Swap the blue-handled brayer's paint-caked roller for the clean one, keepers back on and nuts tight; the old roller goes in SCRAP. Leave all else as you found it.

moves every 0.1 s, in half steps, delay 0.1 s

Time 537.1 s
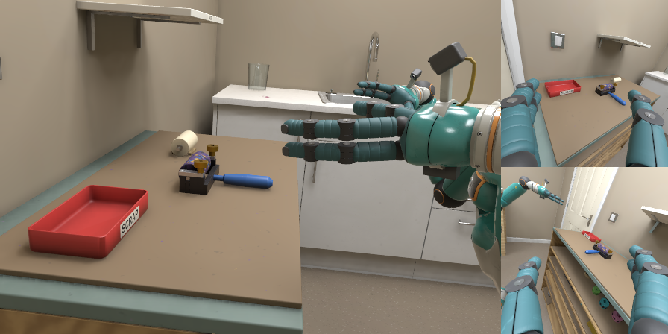C516 R584531516431507428432460561126t500425646i512574647m488574647e651594540 L522518369425507565564487575126t500575645i512426647m488426647e605568297

hold
B503498501
B511493504
B523486507
B534479511
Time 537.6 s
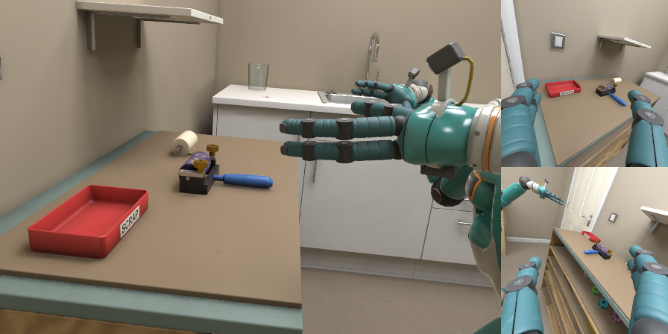C516 R580530519432507427431459560126t500425646i512574647m488574647e646594544 L520518371424507565563487576126t500575645i512426647m488426647e603568301

B542473514
B548470516
B551468516
B552468517
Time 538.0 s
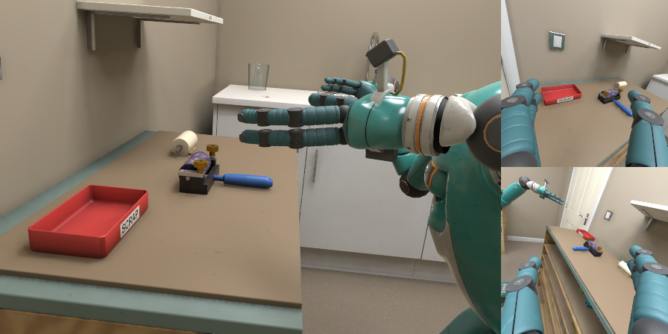C516 R560531535435507424429459557126t500425646i512574647m488574647e626594563 L507518384421507561560487579126t500575645i512426647m488426647e594568317

B550469516
B545472515
B538476512
B529482510
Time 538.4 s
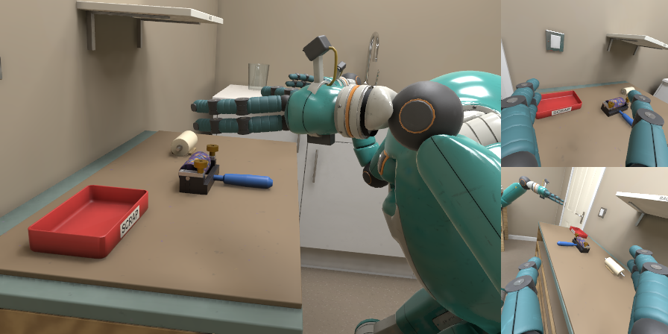C516 R540531549439507421426460554126t500425646i512574647m488574647e604594580 L493518396418507557556487582126t500575645i512426647m488426647e583568333

B518489506
B507495502
hold
hold
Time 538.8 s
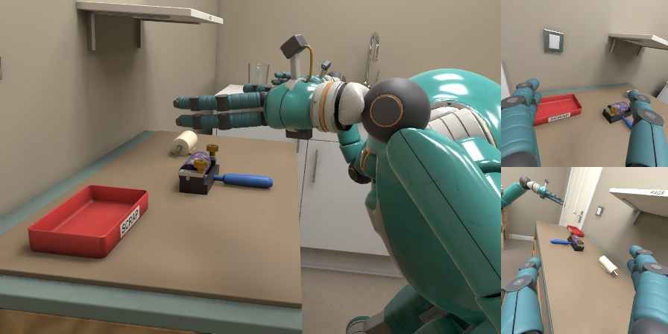C516 R535531552440507420425459553126t500425646i512574647m488574647e599594584 L490518399418507557555487582126t500575645i512426647m488426647e581568337

hold
hold
hold
hold
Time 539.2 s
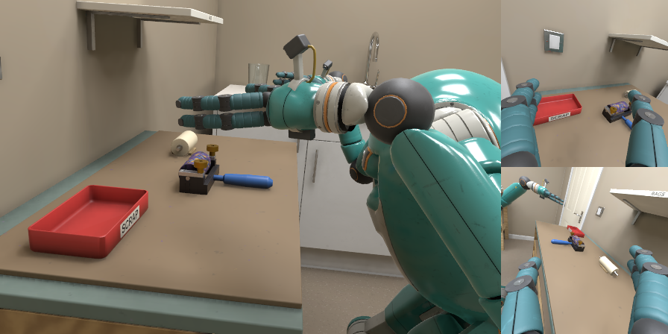C516 R536531552440507420425459553126t500425646i512574647m488574647e600594583 L490518399418507557555487582126t500575645i512426647m488426647e581568336

hold
R500498500e510494504
R500494500e523486509 L500502500
R500490500e526480511
R500486500e525478509 Le507498504
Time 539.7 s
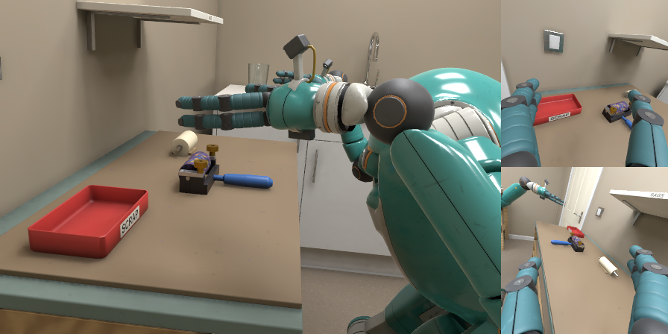C516 R536529552440507420425459553126t500425646i512574647m488574647e603591585 L490518399418507557555487582126t500575645i512426647m488426647e582568337

R500484500e524474508 Le509496505
R500480500e522472506 Le516490505
R500478500e518470504 L500502500e535466496
R500474500e517468503 Le552442488
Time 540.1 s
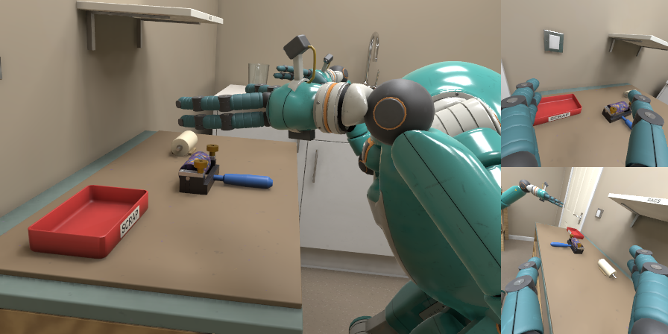C516 R536525552440507420425459553126t500425646i512574647m488574647e607585587 L490518399418507557555487582126t500575645i512426647m488426647e586564337

R502474501e518466502 L500504500e550440488
R502472501e518464502 Le533460497
R500472500502500501500e516464501 Le518478504
R498472499e516464501 Le514488508
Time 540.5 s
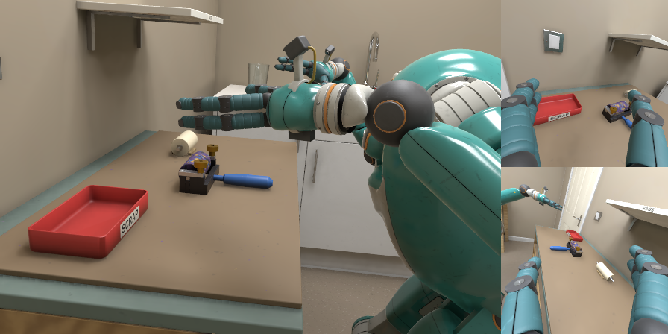C516 R536519552440507420426459553126t500425646i512574647m488574647e611577587 L490518399418507557556487582126t500575645i512426647m488426647e594555336

R500472500e516464501 Le514488508
R500472500e514466500 Le512488507
R500474500e513468498 Le512488507
R500476500e513470498 Le510488506
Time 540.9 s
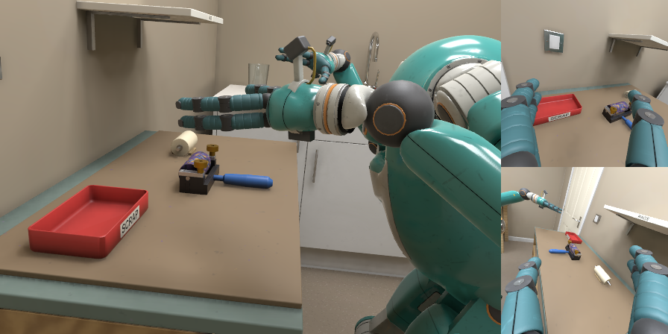C516 R536513552440507420426458552126t500425646i512574647m488574647e613569588 L490518399418507557556487582126t500575645i512426647m488426647e596553338

R500480500e512472500 L502500501e509490505
R499482502e512474500 Le507492504
R499484502e511478502
R500488500e511482502
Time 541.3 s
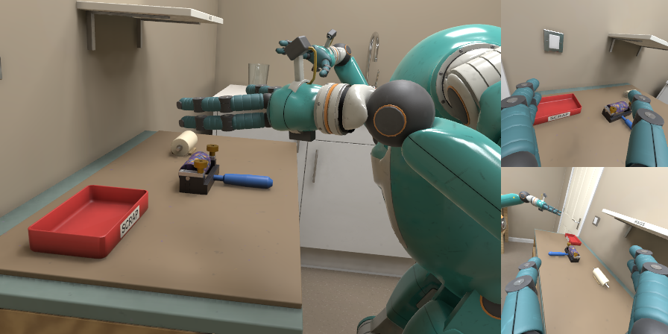C516 R536508552440507420426458552126t500425646i512574647m488574647e616563588 L490518399418507557556487582126t500575645i512426647m488426647e598551340

R498494499498500499500e511486502
Re508490503 L500496500
hold
L500498500
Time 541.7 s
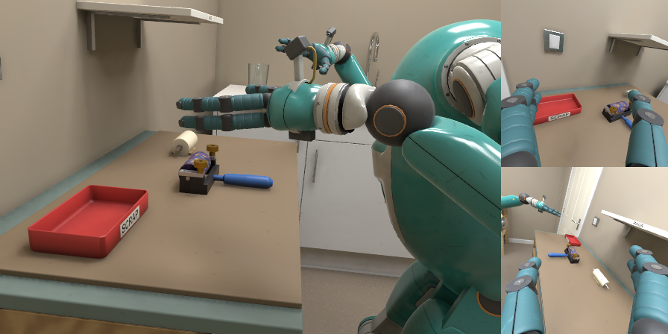C516 R535508552440506420425459553126t500425646i512574647m488574647e617561588 L490518399418507557555487582126t500575645i512426647m488426647e598550340

R500498500
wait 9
R499500497
R495500492503498499500
R489500484504496500500
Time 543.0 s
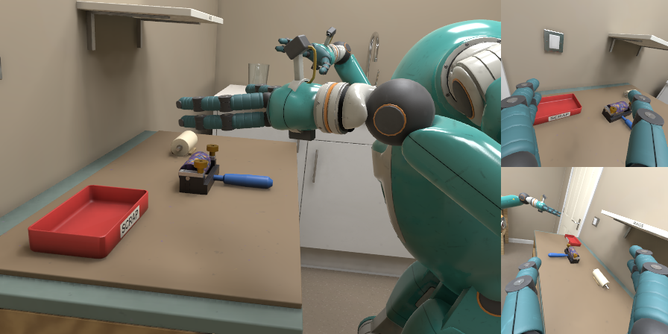C516 R535508551441507420425459552126t500425646i512574647m488574647e617561588 L490518399418507557555487582126t500575645i512426647m488426647e598550340

R484500476503492502500e474500500
R482502465505490503500e462502497
R476502455510488504500e455498500
R474502446511486505500e447494502
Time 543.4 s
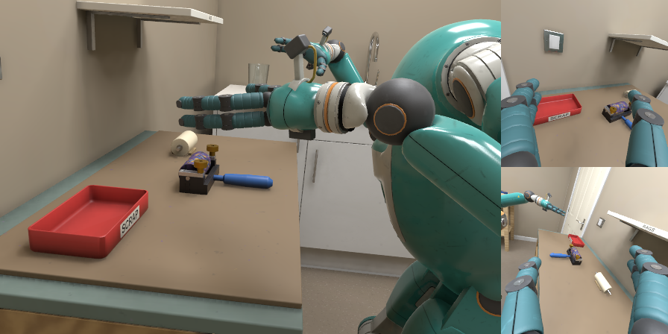C516 R531508544446510416422455544126t500425646i512574647m488574647e609561588 L490518399418507557555487582126t500575645i512426647m488426647e598550340

R473500441513484506500e440490503
R472502431515482507500e433488501
R473500422518480509500e427482500
R474502416521478508500e422476497
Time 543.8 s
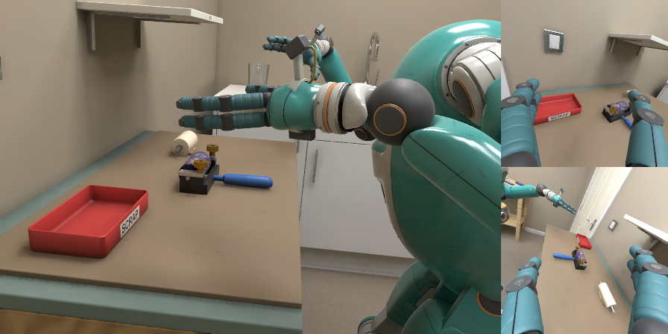C516 R525509529458517411420447528126t500425646i512574647m488574647e595558589 L490518399418507557555487582126t500575645i512426647m488426647e598550340

R479502412524478510500e419470494
R483504410527476514500
R488508406528476515500
R492510406533476516500
